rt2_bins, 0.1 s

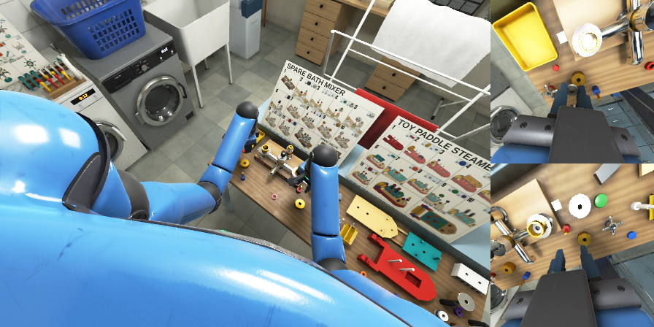R 454 -70 132, 1 0 -100, -50 -87 -1, 32. L 536 206 117, 0 0 -100, -76 -65 0, 21. Base. Camera 90 25 868, 44 18 -88, 39 -92 0

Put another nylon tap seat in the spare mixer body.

0 128 128 128 128 128 128 168 138 114 130 128 128 128 209 128 128 128
